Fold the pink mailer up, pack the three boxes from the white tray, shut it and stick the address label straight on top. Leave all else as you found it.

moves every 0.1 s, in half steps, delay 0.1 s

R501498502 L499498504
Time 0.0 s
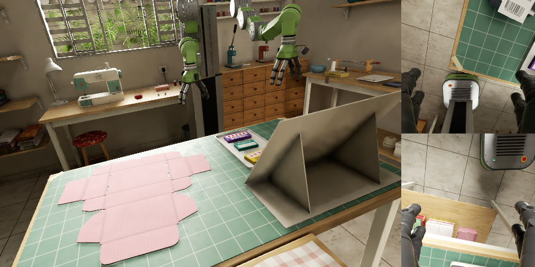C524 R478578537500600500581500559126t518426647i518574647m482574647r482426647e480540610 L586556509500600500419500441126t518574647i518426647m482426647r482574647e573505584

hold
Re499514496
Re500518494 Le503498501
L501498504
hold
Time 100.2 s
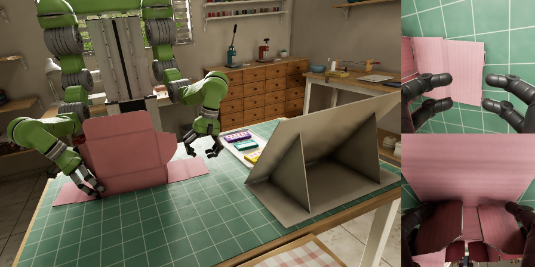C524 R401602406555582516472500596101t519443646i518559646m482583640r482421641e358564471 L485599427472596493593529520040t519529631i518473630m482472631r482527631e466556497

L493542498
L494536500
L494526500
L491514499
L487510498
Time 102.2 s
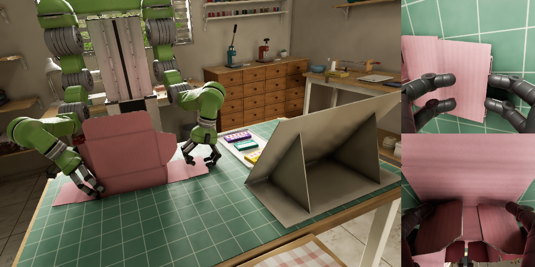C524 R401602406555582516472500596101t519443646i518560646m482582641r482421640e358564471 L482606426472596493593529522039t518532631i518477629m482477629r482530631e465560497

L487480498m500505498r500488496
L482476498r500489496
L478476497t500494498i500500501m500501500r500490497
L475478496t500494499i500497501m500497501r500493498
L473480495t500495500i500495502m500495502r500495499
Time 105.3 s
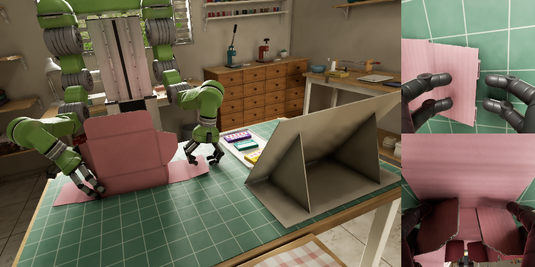C524 R401602406555582516472500596104t519441646i518561646m482581641r482419642e358564471 L486607427480598495595521522040t518528630i518472631m482472631r482528631e464559498

Rr500497497 L466502493
Rr500501499 L456496490499500504500
Rr500506502 L452494490499500509500
L449490489497500514500
L445488488496500518500
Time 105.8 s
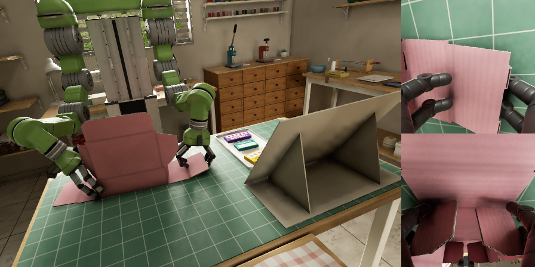C524 R401603406555582516472500596104t519440646i518560646m482581641r482416638e358564471 L477607425478598495595522522040t518528630i518472631m482472631r482528631e461561498

L449484489496500518500
L452480490496500518500
L452474490497500520500t500496500
Rr500503503 L452470492497500520500t501495500r500496499
Rr500505504 L454468491495500515500r500496499
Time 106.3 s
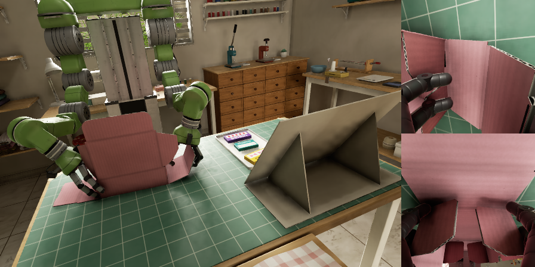C524 R401603406554582516472500596104t519441646i518561646m482581641r482418639e358564471 L464602422463592492590538521042t518530631i518472631m482472631r482530631e461561497

L456468490497500510500
Rr500505504 L461472491t500498499
Rr500505504 L463480492499500498500
Rr500504503 L470488494501500496500
L477494495501500496500
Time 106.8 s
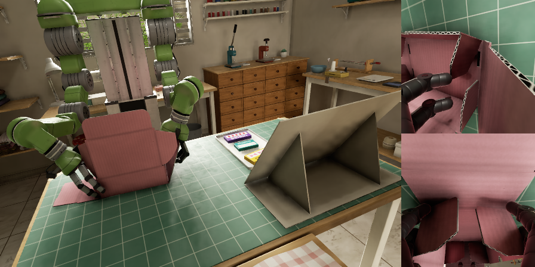C524 R401603406555582516472500596104t518441646i518561646m482581641r482420642e358564471 L454596419456589490587545520039t519528631i518472631m482472631r482528631e459560496

Rr500498497
Rr500495496 L496498499
L497498499500500500500t499497499
Rr500498497
Rr500502499
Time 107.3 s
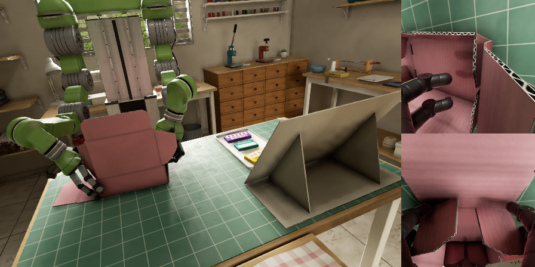C524 R401603406555582516472500596104t519440646i518561646m482581641r482415639e358564471 L450594419459591490588542521040t519528631i518472631m482472631r482528630e458560496

Rr500506502
hold
hold
L499484498502500489500
L501462496507502472500
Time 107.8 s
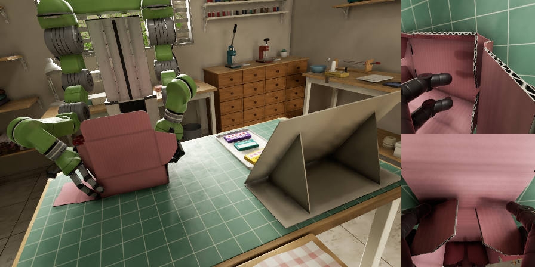C524 R401603406555582516472500596104t519440646i518561646m482581641r482419639e358564471 L450594418459591490588542521040t518528631i518472631m482472631r482528630e458560496

Rr500503503 L498450494509502465500
Rr500505504e500508506 L492450496507500468500t501498499e478442485
L484464497505500473500
Rr500505504 L477480495505500477500r500501500
L471494496505500483500
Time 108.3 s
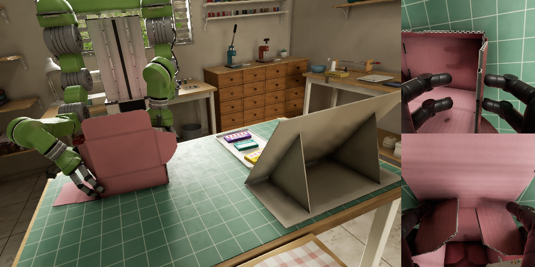C524 R401603406555582516472500596104t518441646i518561646m482581641r482420641e358564471 L449584417483599496596517522038t519526630i518472631m482472631r482527630e453549492

Rr500503503 L468498493502500489500t500500499
L463508492501500491500
L461516493502500493500
L463528492t500498500
L466538493
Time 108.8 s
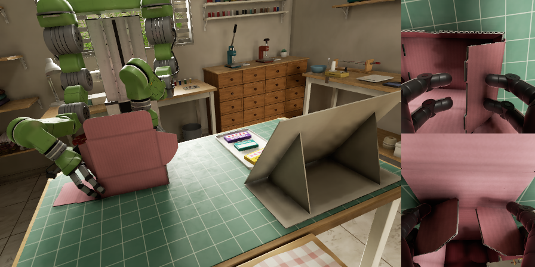C524 R401603406555582516472500596104t518441646i518561646m482581641r482418642e358564471 L441585416495600499597505522039t519528630i518472631m482472631r482529631e448548489

L473548495t499500501r500497500
Rr500499498 L475552496
Rr500495496 L489530500t500501501
L508494504
Rr500496496 L517462507499500503500
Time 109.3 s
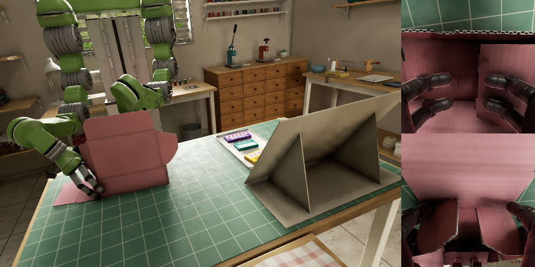C524 R401603406555582516472500596104t518441646i518561646m482581642r482417640e358564471 L434595414495600499597505522039t518527630i518472631m482472631r482527630e445554488

Rr500500498 L519436506498500505500t500502500r500501500
Rr500504501 L539428509498500511500
Rr500510505 L569436516497500520500t500501500
L601456521494500532500
L620474527491500541500t500499500
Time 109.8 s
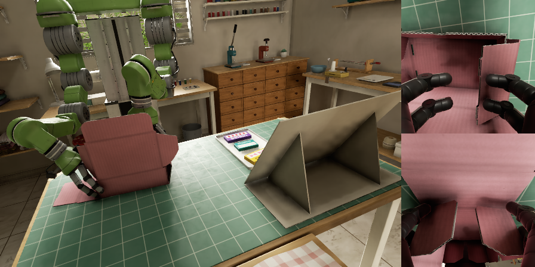C524 R401603406555582516472500596104t518441646i518561646m482581642r482416638e358564471 L443581416487599497597513522040t519528631i518472631m482472631r482528631e450547490

Rr500501502 L632496529490500550500
Rr500501502 L632512531488500555500
Rr500502503 L593512522491500539500
L540506511495500517500
Rr500504502
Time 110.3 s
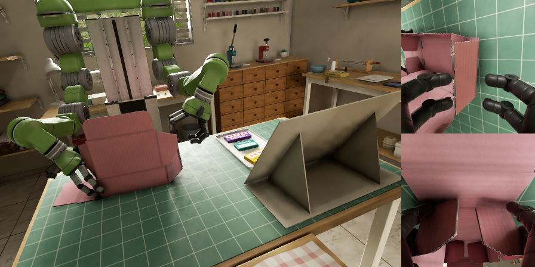C524 R401603406555582516472500596104t518441646i518561646m482581641r482418641e358564471 L473579423448584488582554519039t519528631i518472631m482472631r482528631e469547494

hold
hold
hold
L525518506499500504500e515498501
L546538511497500510500e524502502
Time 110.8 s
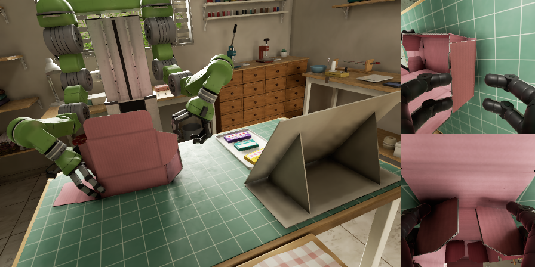C524 R401603406555582516472500596104t518441646i518561646m482581641r482420642e358564471 L474579423447584488582555518039t519527631i518472631m482472631r482528631e469547495

L535550509499498509500e518512502
L507554502
L470542494
L442526487
L424512485
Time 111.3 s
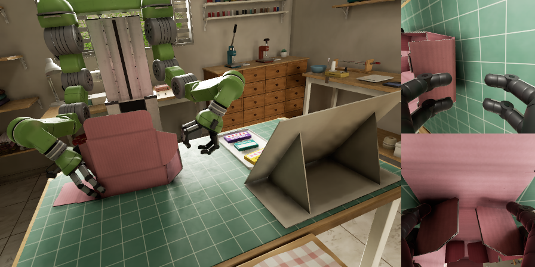C524 R401603406554582516472500596104t518441646i518561646m482581641r482420642e358564471 L478591424442581487578559518039t519527631i518472631m482472631r482528631e471551495

L422504483
L424500485
L431500486
L438500488
L447502489
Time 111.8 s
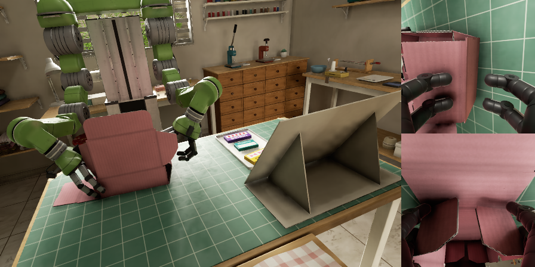C524 R401603406555582516472500596104t518441646i518561646m482581642r482420642e358564471 L460592420443581487579559518039t519527631i518472631m482472631r482528631e463557496

L461500493
L475500494m500499500
L487500498
hold
hold
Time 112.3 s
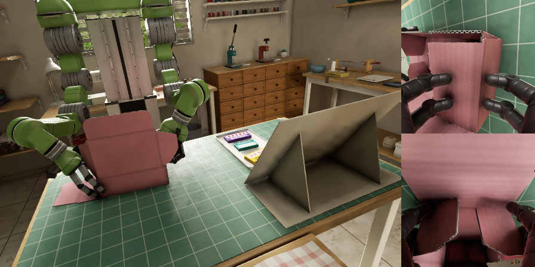C524 R401603406555582516472500596104t518441646i518561646m482581641r482420642e358564471 L450592418443581487579559519040t519528631i518472631m482472630r482528631e460558497

L496504499503500484500
L493508498507500466500
L491510499509502459500
L491512499510500458500
L493516498510500458500
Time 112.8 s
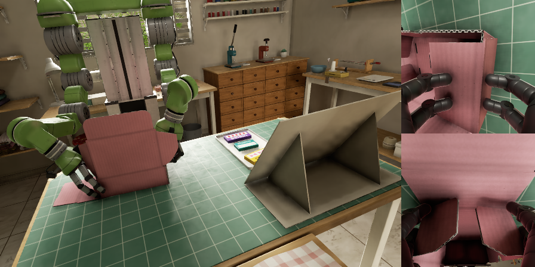C524 R401603406555582516472500596104t518441646i518561646m482581642r482420642e358564471 L450594418459591491589542520040t519528631i518472630m482472630r482528631e457557496

L494518500509500459500
L496522499507500461500
Rr500499499 L496528501507500466500t500499500r500499500
Rr500498498 L498530501506500475500
Rr500497497 L499530503503500486500i500500501
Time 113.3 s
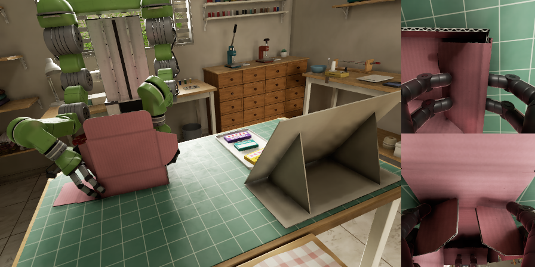C524 R401603406555582516472500596104t518441646i518561646m482581642r482420642e358564471 L449599417493600498597507522040t519528631i518472630m482472630r482529631e451555493

Rr500497497 L499528503502500493500t500498500r500498500
Rr500499498 L500524500i500500501
Rr500502501 L500516500
hold
Lr500498500
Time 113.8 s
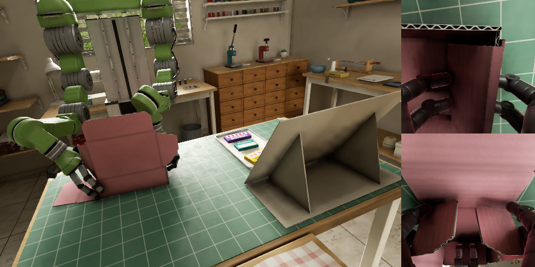C524 R401603406554582516472500596104t518441646i518561646m482580642r482417638e358564471 L450605417500600500597500522041t519528631i518471631m482472630r482529631e449556493

Lm500501501
Lt500499500m500503501r500499500
L501502502i500501500m500501500
L503502503t500494497i500510496m500509496r500490496
L505502502t500488495i500518492m500517492r500482492
L507502502t500485494i500523489m500522489r500477489
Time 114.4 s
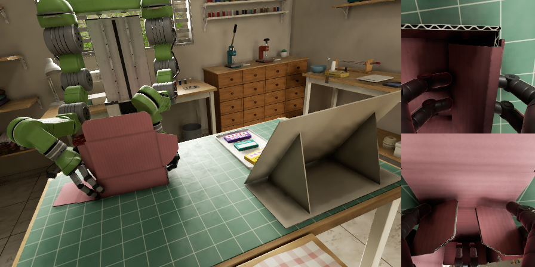C524 R401603406555582516472500596104t518441646i518561646m482580642r482417639e358564471 L450605417500600500598500522040t519528631i518472631m482472631r482528631e449557493

L505500502i500515493m500514493r500481491
Rr500503503 L501498502t500488496i500510497m500510497r500482492
Rr500505504 L496498501t500490497i500506501m500506501r500483493
Rr500505504 L496498499t500490497i500506501m500506502r500483493
Rr500507505 L498498501t500490496m500506500r500483491
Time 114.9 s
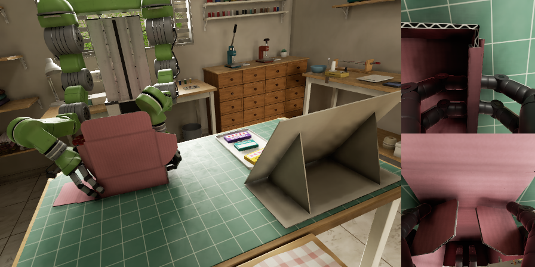C524 R401603406555582516472500596104t518441646i518561646m482581642r482417640e358564471 L453606418500600500597500522006t519514627i518492624m482492623r482514627e450557494

Rr500509505 L498498501i500507498m500507498r500483490
Rr500510504 L498498501t500491494r500483489
hold
Lr500483488
hold
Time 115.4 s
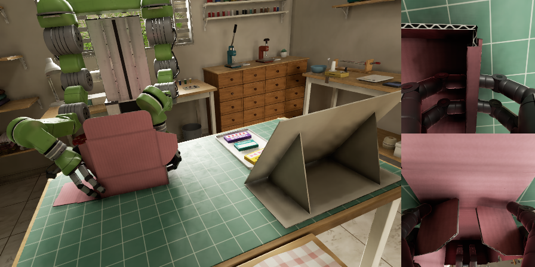C524 R401603406555582516472500596104t518441646i518561646m482581641r482422643e358564471 L453606418500600500597500522005t519513628i518492626m482492626r482513629e450557494

L498500501
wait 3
Lt500492496i500506498m500506498r500485490
Lt500497498i500503499m500503499r500493496
Lt500501500i500501500m500501500r500500501
Li500499500m500499500r500501500
Lt500502500i500498500m500498500r500502500
Lt500502499i500497500m500497500r500502499
Lt500504500i500496500m500496500r500503499
Lr500503500
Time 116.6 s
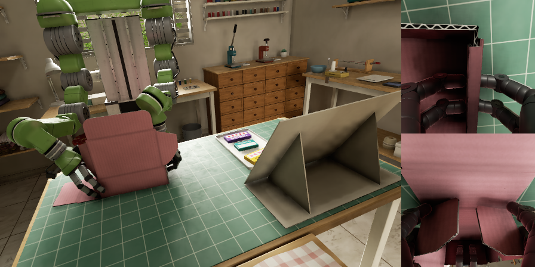C524 R401603406555582516472500596104t518441646i518561646m482581641r482422643e358564471 L453606418500600500598500522009t519515629i518490626m482490626r482515629e450557494

Lt500502500
Lt500501501i500496502m500496502r500501501
Li500495503m500495503
Lt500500502i500495503m500495504r500501501
L501498502i500497502
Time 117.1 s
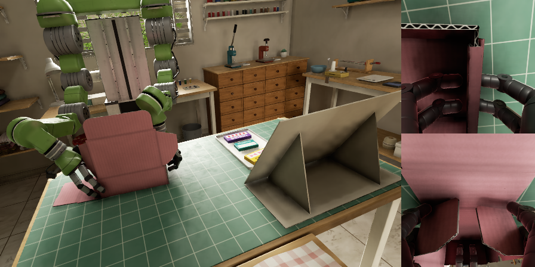C524 R401603406555582516472500596104t518441646i518561646m482581641r482422643e358564471 L453606418500600500598500522018t519519629i518484628m482485628r482518629e450557494

L498486501486498497500
L496470499467494491500i500499501m500499501
L496466501455494486500r500500501
L498468501453494487500
L502472499453490487500
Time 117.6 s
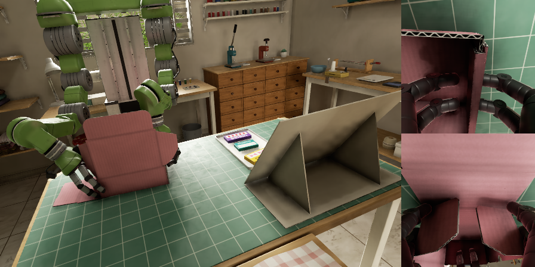C524 R401603406555582516472500596104t518441646i518562646m482581641r482422643e358564471 L452601418506598480597499525021t519519631i518481630m482481631r482519630e449561504

L502472499452488485500
L501478502459478485500
L501486504467466486500
L504494505476458487500
L504498505481454490500
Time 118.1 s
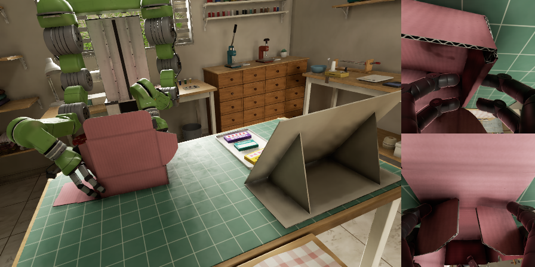C524 R401603406555582516472500596104t518441646i518561646m482581641r482422643e358564471 L453594417522583449592499539022t519519631i518481630m482481631r482519631e448568521

L504498505483452489500t499500500
L504498505485454488500
L504498505489470493500
L501498502495488498500
L501500502
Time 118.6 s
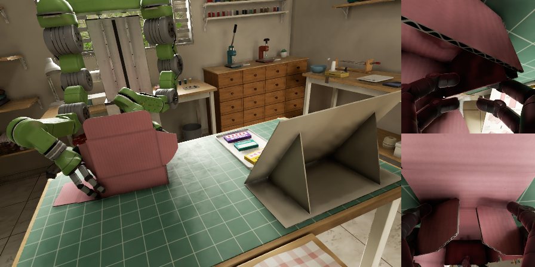C524 R401603406555582516472500596104t518442646i518562646m482581641r482422643e358564471 L456593418551571452568500573022t518520631i518481630m482481631r482519631e446569519

hold
Lt500500499
hold
Li500504500m500505500r500495500
Lt501499500i500505500
Li500505500m500505500r500495500
Li500505500m500505500r500495500
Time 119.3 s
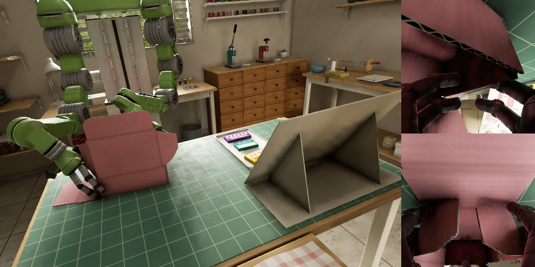C524 R401603406555582516472500596104t518441646i518562646m482581641r482422643e358564471 L456593418552571452567500574020t518520630i518484631m482484631r482516631e446569519

Li500505500m500505500r500495500
Li500505500m500505500r500495500
Li500502500m500505500r500495500
Li500500499m500505500r500495500
Lt500497499i500502499m500501499r500499499
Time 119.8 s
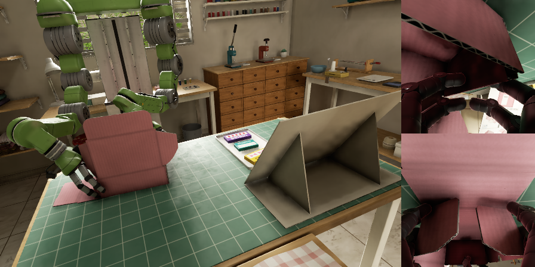C524 R401603406555582516472500596104t518441646i518562646m482581641r482422643e358564471 L456593418552571452568500574015t519520631i518489631m482491631r482509631e446569519

Lt500494498i500506497m500504497r500496497
Lt500492496i500510495m500507494r500493494
Lt500491496i500512494m500509494r500491494
L500502500
L501508502500498500500t499491496i500512494r500491496
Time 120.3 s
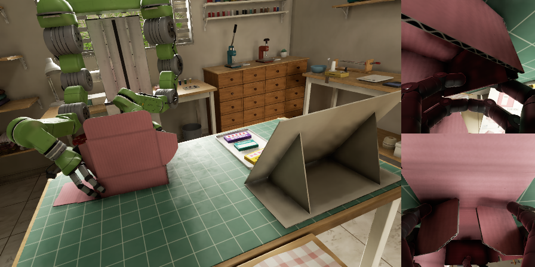C524 R401603406555582516472500596104t518442646i518562646m482581641r482422643e358564471 L456593418552571452568500574013t519518631i518489631m482494629r482506629e446569519

L501516502
L498522501t500491496
L498526501
L496528501
L494528502
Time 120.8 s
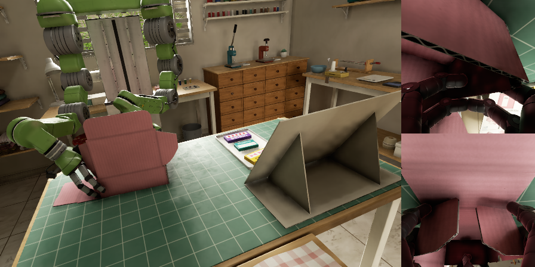C524 R401603406555582516472500596104t518441646i518561646m482581641r482422643e358564471 L455595418552570452568501574011t518518631i518491628m482494629r482505629e446569519

L494532502
L492536503
hold
L494538502
L495536504
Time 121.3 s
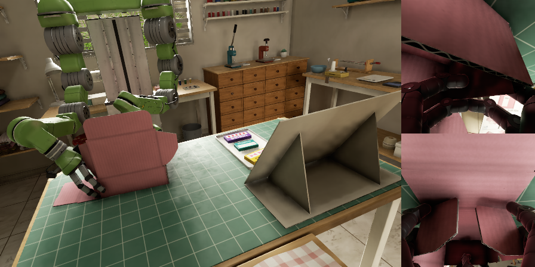C524 R401603406554582516472500596104t518441646i518561646m482581642r482422642e358564471 L455595417552569450567502574011t519520632i518493627m482495628r482506629e446569519

L495532504
Rr500497498 L498522505
Rr500495496 L500512506
Rr500493496 L502508506
Rr500495497 L501504504
Rr500500501 L501504504
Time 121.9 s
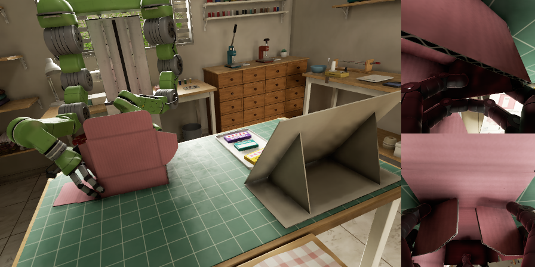C524 R401603406555582516472500596104t518441646i518561646m482580642r482417639e358564471 L455595418552571452568501574011t519519632i518492628m482495628r482506629e446569519

Rr500503502
hold
hold
Rr500505504
hold
Rr500505504
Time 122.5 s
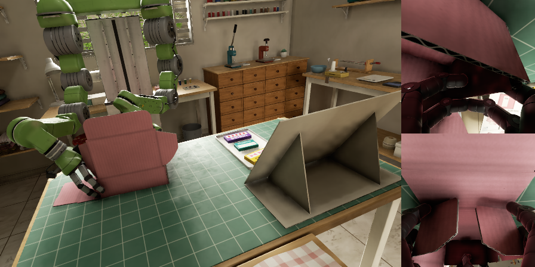C524 R401603406555582516471500596104t518441646i518561646m482580642r482419641e358564471 L455595418552570452568501574011t519519632i518492628m482494629r482505629e446569519

Rr500505504
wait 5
L501512502
L498522501
L496530501
Rr500499500 L494536502
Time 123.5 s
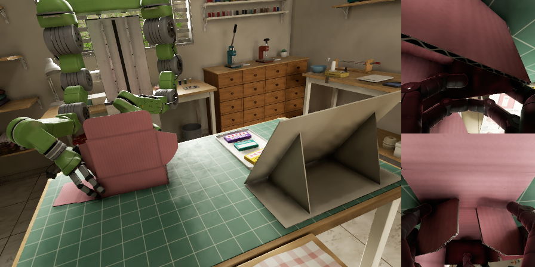C524 R401603406555582516472500596104t518441646i518561646m482581642r482417643e358564471 L455595418552570451567501574011t519519632i518492628m482495628r482506629e446569519

Rr500498499 L494542502
L492544503
Rt501502500i500502500r500503502 L493546505
Ri500503500r500507504
Rr500510505
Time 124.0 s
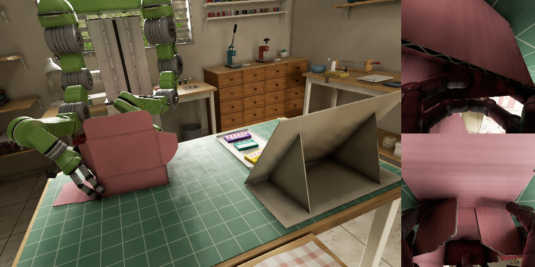C524 R401603407554582516471500596104t518440646i518560646m482580642r482413640e358564471 L455595417552569450567503574011t519520632i518493627m482495627r482506628e446570519

L495542504
L498532505
L500518506
L502510506
Rr500500501 L501504504
Rr500499500 L501504504
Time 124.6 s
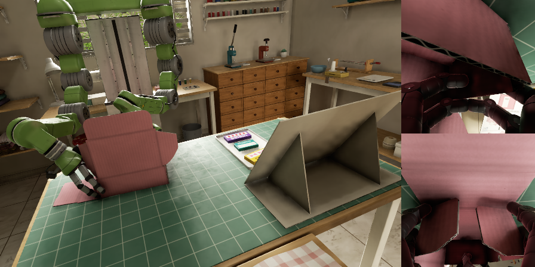C524 R401603406555582516472500596104t518441646i518562646m482581642r482417642e358564471 L455595418552570451568501574011t519519632i518492628m482495628r482506629e446570519

Rr500499500
Rr500502501
Rr500504502
Rr500506503
L499512503
L496520501
L496528501
Rr500501500 L494536502
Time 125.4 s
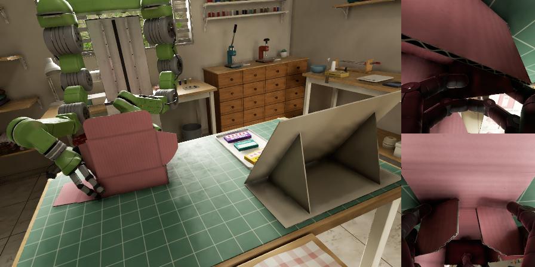C524 R401603406555582516472500596104t518441646i518561646m482581642r482416642e358564471 L455595418552570451567501574011t519519633i518492628m482495628r482506629e446570519

Rr500502501 L494544502
Rr500503502 L495552504
Ri500503500r500505503
Rt501503501i500504500r500507505 L496552506
Rr500509505
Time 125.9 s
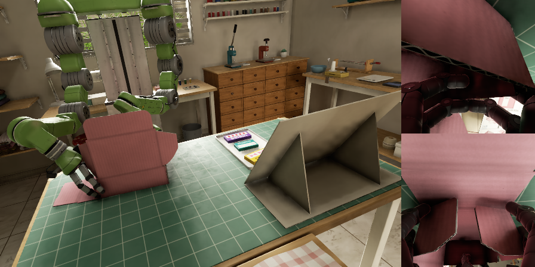C524 R401603407554582517471500596104t519440646i518560646m482580642r482414641e358564471 L455595417552569450567503574010t519520632i518493627m482495627r482507628e446570519

L496550506
L498534505
L500518506
L502510506
Rr500501501 L502504506
